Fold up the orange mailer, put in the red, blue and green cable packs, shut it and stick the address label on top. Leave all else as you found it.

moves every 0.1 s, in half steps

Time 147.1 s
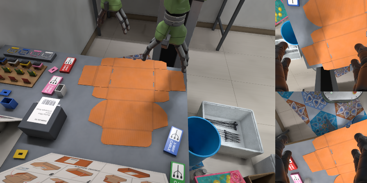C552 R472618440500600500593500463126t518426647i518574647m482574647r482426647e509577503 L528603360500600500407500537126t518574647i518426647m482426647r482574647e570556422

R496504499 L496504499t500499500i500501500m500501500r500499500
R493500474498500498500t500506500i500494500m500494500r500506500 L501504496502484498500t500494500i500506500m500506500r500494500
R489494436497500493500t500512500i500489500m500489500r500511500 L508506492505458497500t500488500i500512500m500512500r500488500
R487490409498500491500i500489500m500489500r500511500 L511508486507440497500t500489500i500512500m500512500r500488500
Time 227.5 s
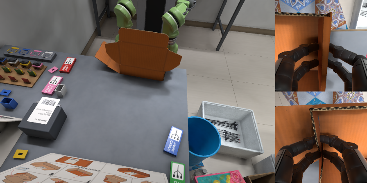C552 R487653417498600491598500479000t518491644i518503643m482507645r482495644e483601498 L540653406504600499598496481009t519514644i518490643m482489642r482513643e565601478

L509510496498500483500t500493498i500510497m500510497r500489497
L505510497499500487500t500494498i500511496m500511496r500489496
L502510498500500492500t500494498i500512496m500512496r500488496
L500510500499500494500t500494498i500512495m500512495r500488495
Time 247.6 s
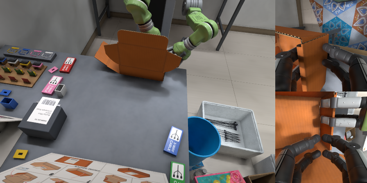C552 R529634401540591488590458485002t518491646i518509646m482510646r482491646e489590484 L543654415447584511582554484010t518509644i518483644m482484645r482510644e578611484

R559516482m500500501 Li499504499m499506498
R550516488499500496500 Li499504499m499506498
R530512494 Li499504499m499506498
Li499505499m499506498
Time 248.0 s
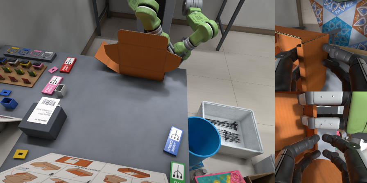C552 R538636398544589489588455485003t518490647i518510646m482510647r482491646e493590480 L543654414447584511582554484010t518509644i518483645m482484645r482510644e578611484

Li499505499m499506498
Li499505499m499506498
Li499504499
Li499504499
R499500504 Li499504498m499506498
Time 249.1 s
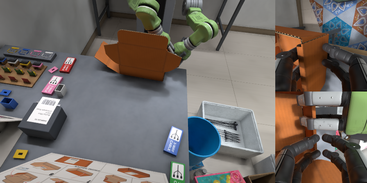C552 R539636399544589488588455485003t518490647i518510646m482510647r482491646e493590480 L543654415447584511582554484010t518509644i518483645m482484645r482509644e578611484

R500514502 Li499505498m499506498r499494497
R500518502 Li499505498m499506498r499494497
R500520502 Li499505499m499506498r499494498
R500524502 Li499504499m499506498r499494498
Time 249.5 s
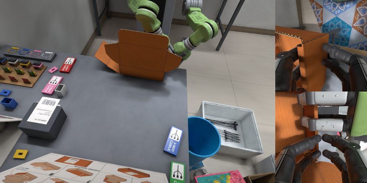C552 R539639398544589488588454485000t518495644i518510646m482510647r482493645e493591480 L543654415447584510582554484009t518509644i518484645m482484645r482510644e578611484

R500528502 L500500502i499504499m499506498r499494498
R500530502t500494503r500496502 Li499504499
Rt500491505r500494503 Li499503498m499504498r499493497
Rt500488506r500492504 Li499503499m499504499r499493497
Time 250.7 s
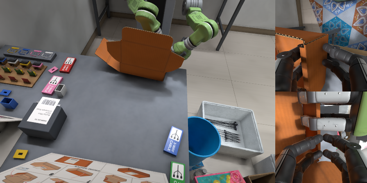C552 R539640398545588487587453485000t519497644i518511647m482510647r482495645e493591480 L543654415447584510583554484009t518510644i518485645m482485645r482510644e578611484

Rt499475509r500482507 Li499503499m499504498r499493497
Rt499474508r500482506 Li499503499m499504498r499493497
Rt499474508r500481506 Li499503499m499504498r499493497
R497540505t498474508 Li499503498m499504498r499493497
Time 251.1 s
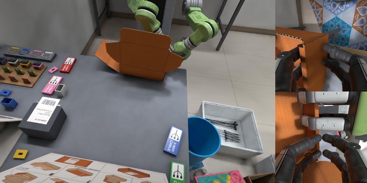C552 R539639398545588487587453485000t519494645i518510647m482510647r482492646e493591480 L543654415447584510583554484009t518510644i518484645m482485645r482510644e578611484

R497544503t498474507r500482505 Lt501497499i499504498m499504498r499493497
Rr500481505 Li499504498m499505498r499493497
R499544504t498473508 Li499504499m499505498r499493497
Rt498472508r500480506 Li499504499m499505498r499493497
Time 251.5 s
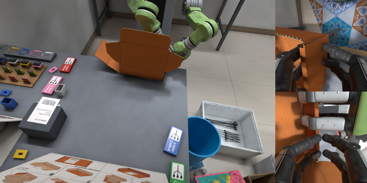C552 R539639398545588487587453485000t519494644i518510647m482510647r482492646e493591480 L543654415447584510583554484009t519510644i518484645m482485645r482510644e578611484

Li499504499m499505498r499493497
Rr500480506 Li499504498m499504498r499493497
R497544505r500479506 L498502500500500498500t500494498i499507497m499508497r499489496
Rt497472508 L498504500499500494500t500494497i499508496m499509496r499489495
L498504500498500491500i499508497m499509496r499489495
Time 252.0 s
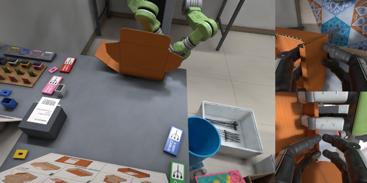C552 R539639398545588487587453485000t519494645i518510647m482510647r482492646e493591480 L543654415448585510583553484008t519509644i518485645m482485645r482509644e578611485

Rt497472508r500479506 L498504500498500489500i499508497m499509496r499489495
Rt497471508r500478506 L496506499498500489500t500495498i499508497m499509496r499489495
L496506499498500489500i499508497m499509497r499490496
L498508500498500489500i499508497m499509497r499490496
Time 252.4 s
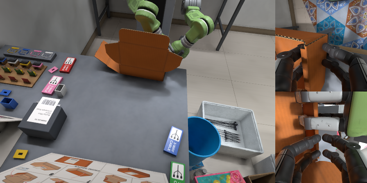C552 R539639398545588487587453485001t518493645i518510647m482510647r482491646e493591480 L543654415456589508588545483007t519509644i518485644m482485644r482509644e576611485

L498508500500500490500i499508497m499509497r499490496
Rr500479506 L496510499500500490500i499508497m499509497r499490496
L496510499500500490500i499508497m499509497r499491496
Rr500479506 L496510499500500490500i499508497m499509497r499491496
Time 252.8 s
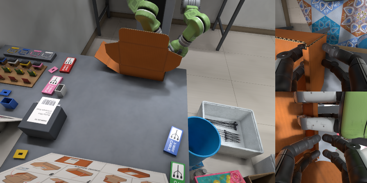C552 R539639398545588487587453485002t518492645i518510647m482510647r482490647e493591480 L543654415463593507591538482007t519508643i518485644m482485644r482508644e575610485

L498512500499500494500i499508497m499509497r499491496
Rt498473507 Li499507497m499509497r499491496
L498512500500502498500i499507498m499509497
L498512500501502496500
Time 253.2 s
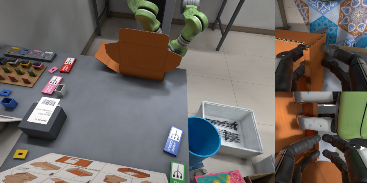C552 R539639398545588487587453485002t518492645i518510647m482510647r482490647e493591480 L543655415466594506592535482006t519508643i518485644m482486644r482507643e575610486

Rt498474507
Li499508497m499509497r499492497
Rr500480506 L496512499502500498500
hold
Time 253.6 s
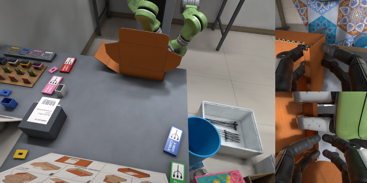C552 R539639398545588487587453485002t518492645i518510647m482510647r482490647e493591480 L543655415467594506592533481006t519507643i518485644m482486644r482507643e574610485

Rt498475508 L498512500500500498500
Rt498475507
Rr500481505
Rt498476507
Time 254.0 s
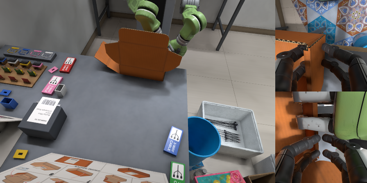C552 R539639398545588487587453485002t518492645i518510647m482510647r482490647e493591480 L543655415468595505593532481006t519507643i518485644m482486644r482507643e574610486

R499540504 L498512500503500505500t500498499i499507497m499508497r499493497
R499530504 L498510500506500511500t500498500i499506498m499507498r499494498
R499520504 L500508500506500518500t500499500i499505498m499506498r499495498
R499512504e501510504 L500506500504500519500m499506498r499496499e506500499
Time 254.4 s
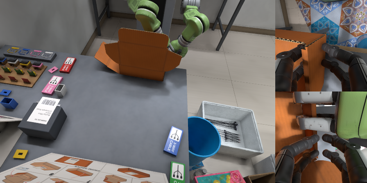C552 R539638398545589488587454485004t518490646i518510647m482510647r482488648e493591480 L543655415463593507591537482007t519508643i518485644m482485645r482508643e575610485

R489500506i500501500m500501500 L500504500503500515500t500499500i499505498m499506497r499496499
R476488509t499482504i500501500m500500499r500487503 Li499506498
R457476519499500506500t501491500i500506500m500505500r500494499 L498504502500500498500
R438464531499500516500t502510496i500505500r500508496 L498502502498500489500r499497499
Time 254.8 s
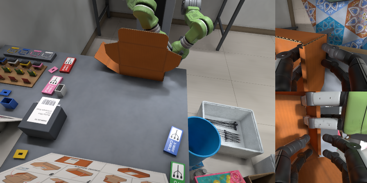C552 R535635400543590488588456485026t517470652i518511647m482511646r482473651e491591482 L543655415457590509588544483008t519508643i518484645m482484645r482508643e576610485

R424470539500500520500t502513495i500505500m500506500r500510495 L497500503497500485500t499500500
R416476537500502520500t501505496i500509500m500509500r500503497 L495500503496500483500
R411486534500502516500t500494498i500513500m500513500r500493498 L496500501496500483500t500499500i499505498
R407494531503500515500t500486499i500517500m500517500r500486499 L498500502496500481500m499505498
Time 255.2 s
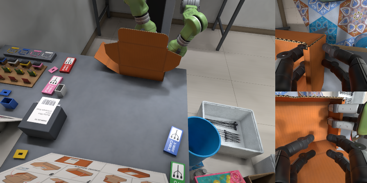C552 R520630407532594487593466484023t519480647i518518647m482518646r482480647e487590489 L543654415466594507592534482007t518509644i518485645m482485644r482508643e574610486

R406500528503500513500t500487500i500515500m500515500r500486500 L498502502496500479500
R406500528503500513500 L495502503496500479500
R406500528503500513500 L495500503496500481500
R406500528503500513500 L498502502494500480500i499503499
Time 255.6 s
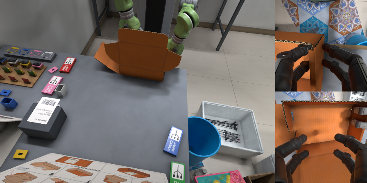C552 R497629413522597488596476483054t519465647i518535647m482535647r482465647e482590495 L542654415482598504597518481007t519509644i518486644m482486644r482509644e572608486

R408500529503502513500 L498502502494500480500
R408500529503502513500 L498500502496500479500
R430500521504500511500 L498500502498500483500t500498499m499503499
R467502511
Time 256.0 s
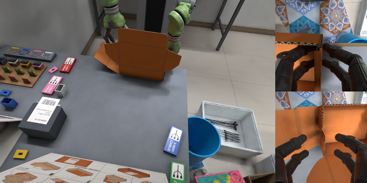C552 R480629418515598489597483482054t519465647i518535647m482535647r482465647e478590498 L542654415495600501598505481007t519509644i518486644m482486643r482509644e569607486

Lt500495498i499506499m499506499r499493498
hold
hold
hold
